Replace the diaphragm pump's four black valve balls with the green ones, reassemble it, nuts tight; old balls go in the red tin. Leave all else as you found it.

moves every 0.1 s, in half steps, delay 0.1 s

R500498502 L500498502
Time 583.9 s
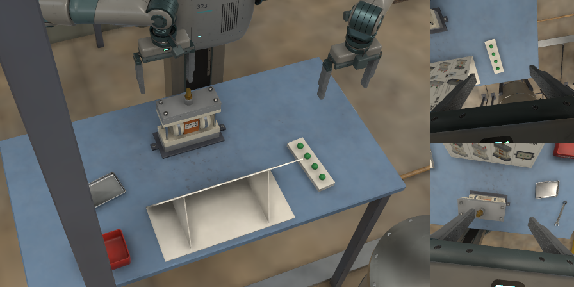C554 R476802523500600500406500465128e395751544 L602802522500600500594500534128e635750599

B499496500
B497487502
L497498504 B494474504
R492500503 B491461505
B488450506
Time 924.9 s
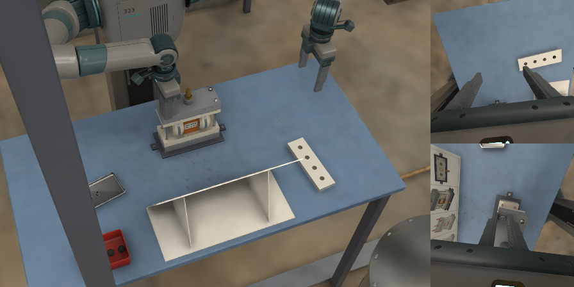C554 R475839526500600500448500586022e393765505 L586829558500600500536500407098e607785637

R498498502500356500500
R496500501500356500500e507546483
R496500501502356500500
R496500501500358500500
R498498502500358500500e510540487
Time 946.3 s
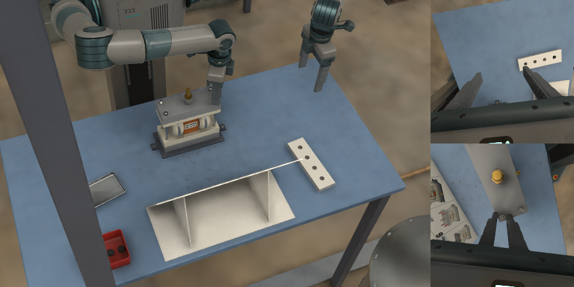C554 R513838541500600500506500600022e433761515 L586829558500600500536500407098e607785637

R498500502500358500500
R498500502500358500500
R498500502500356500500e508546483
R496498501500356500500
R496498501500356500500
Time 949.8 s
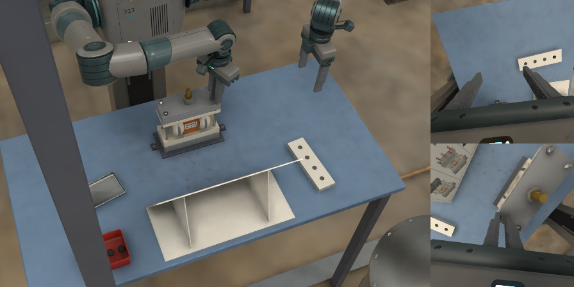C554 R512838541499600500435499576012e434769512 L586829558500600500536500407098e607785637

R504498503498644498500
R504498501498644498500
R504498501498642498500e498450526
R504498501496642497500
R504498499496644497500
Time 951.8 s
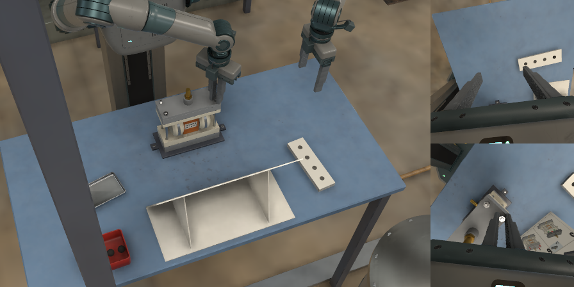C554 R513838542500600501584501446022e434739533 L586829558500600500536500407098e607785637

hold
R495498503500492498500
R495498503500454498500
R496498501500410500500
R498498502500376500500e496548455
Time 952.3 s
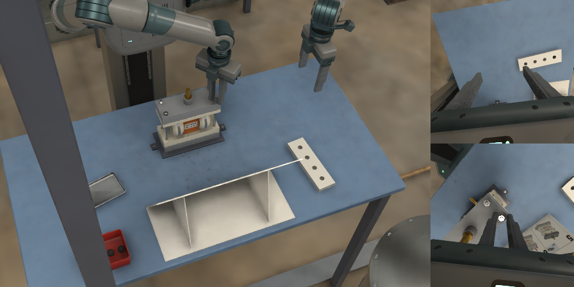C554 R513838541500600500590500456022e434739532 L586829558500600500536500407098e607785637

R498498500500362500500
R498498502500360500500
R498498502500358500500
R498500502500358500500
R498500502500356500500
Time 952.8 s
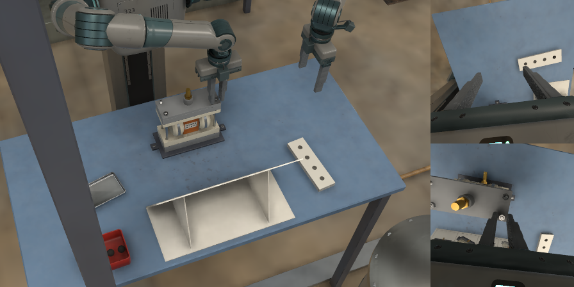C554 R513838541500600500582500557022e433752521 L586829558500600500536500407098e607785637

R498500502500358500500
R496498501502358500500e503552468
R496498501502358500500
R498498502502356500500
R498500502500356500500
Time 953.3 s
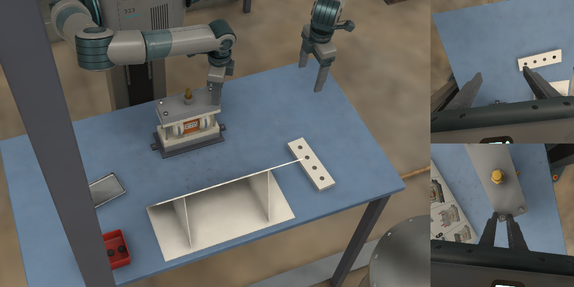C554 R513838541500600500506500600022e433760516 L586829558500600500536500407098e607785637

R498500502500356500500
R498500502500358500500e507546483
R498498502500358500500
R496498501500358500500
R496498501502356500500
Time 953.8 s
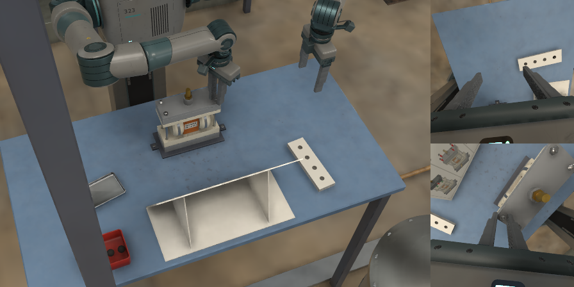C554 R513838541500600500419500558022e434770511 L586829558500600500536500407098e607785637

R498498502502356500500
R498500500500358500500e509536491
R498498502500358500500
R498498502500358500500
R496498501500356500500
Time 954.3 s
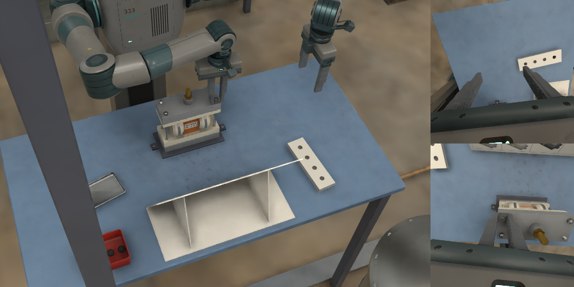C554 R513838541500600500407500463022e435778509 L586829558500600500536500407098e607785637

R498500502500356500500
R496500501500356500500
R498498502500364500500
R498498502500402500500
hold
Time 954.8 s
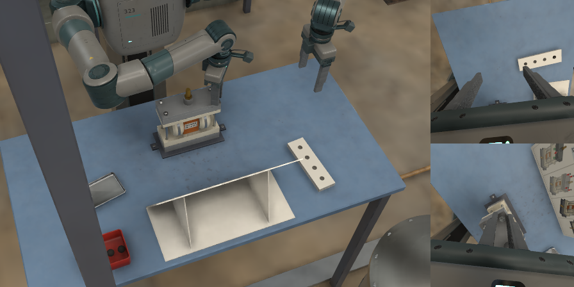C554 R513838541500600501487501401022e437787507 L586829558500600500536500407098e607785637

R498498502498480500500
R496498501500494500484
hold
R496498501500500500500
hold
R496498501500508500500
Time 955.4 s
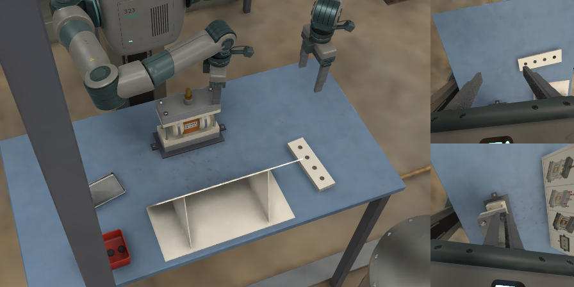C554 R513838541500600500496500400012e437787507 L586829558500600500536500407098e607785637

R496498501500546500500e496486501
R496498501500588500500
R496498501500622500500
R496498501500638500500
R496498501500642500500
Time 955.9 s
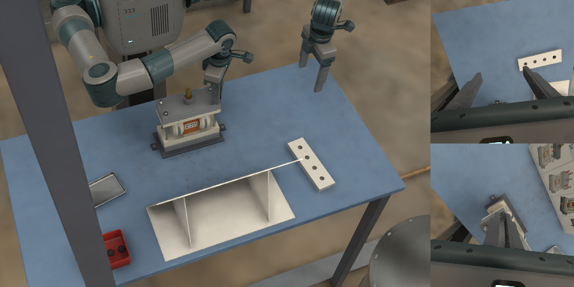C554 R513838541500600500459500409012e436784508 L586829558500600500536500407098e607785637

R497498504500642500500
R497498504500642500500e497464510
R497498504500644500500
R499498504500644500500
R499498504500644500500
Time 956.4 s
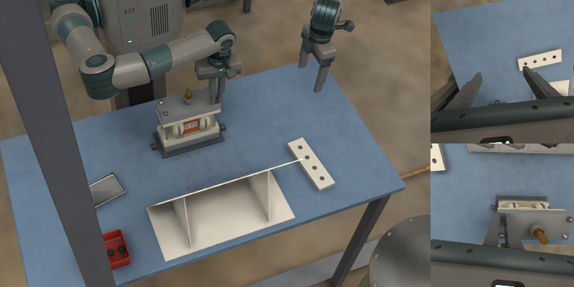C554 R513838541500600500401500485012e434777509 L586829558500600500536500407098e607785637

R499498504500642500500
R501498504498642500500e498460516
R501498504498642500500
R501498504498644498500
R504498503498644498500
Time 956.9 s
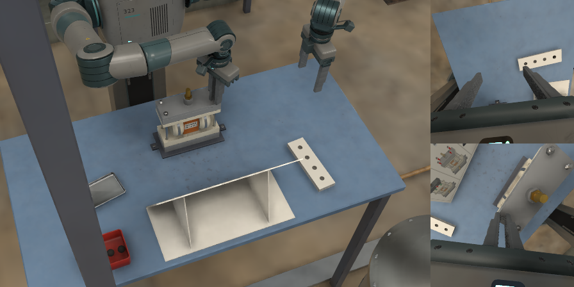C554 R512839541499600500434499575012e434769512 L586829558500600500536500407098e607785637

R504498503498644498500e497452522
R504498501498644498500
R504498501498642498500
R504498499496642497500
R504498499496642497500
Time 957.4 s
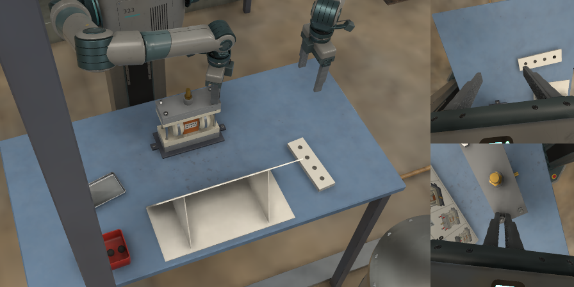C554 R512839542499600501529499596012e433760516 L586829558500600500536500407098e607785637

R504498499496644497500e503444539
R505498497496644497500
R503498496496644497500
R503498496496644499500
R501498496496644499500
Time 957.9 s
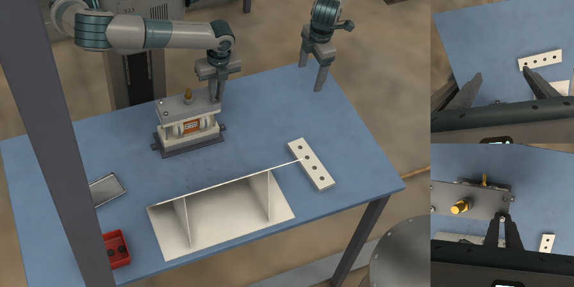C554 R513839542499600501596500527012e433749523 L586829558500600500536500407098e607785637

R501498496498636500500
R501498496498598500500
R499498496498554500500
hold
R499498496498506500500
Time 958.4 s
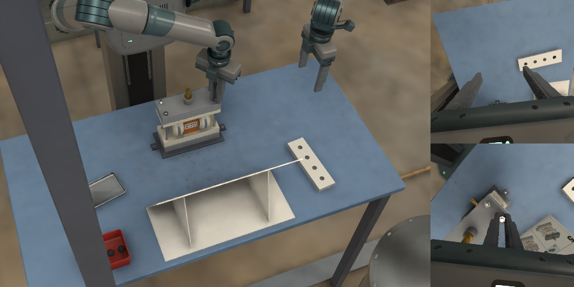C554 R513839542500600501586501448012e434741531 L586829558500600500536500407098e607785637

hold
hold
hold
R499498496498498500510
hold
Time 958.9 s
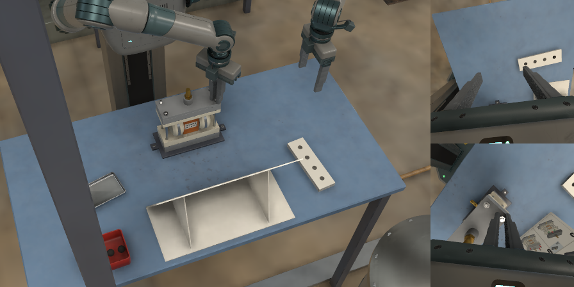C554 R513839542500600501584501446012e434740531 L586829558500600500536500407098e607785637

hold
hold
R495496503498476500500
R495496503500434500500
R496498501500392500500
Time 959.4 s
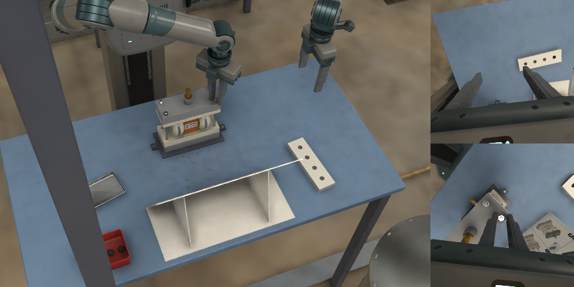C554 R513839541500600500587500451022e434740531 L586829558500600500536500407098e607785637

R498500500500368500500e497554451
R498500500500360498500
R498498502500358500500
R498498502500358500500
R498498502500356500500
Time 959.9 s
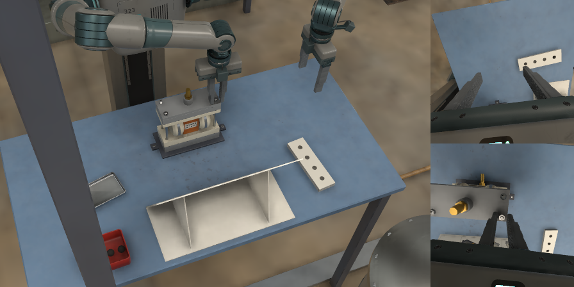C554 R513839541500600500592500539022e433749523 L586829558500600500536500407098e607785637

R498500502502358500500e503556466
R496500501502358500500
R496500501500358500500
R498498502500356500500
R498498502500356500500
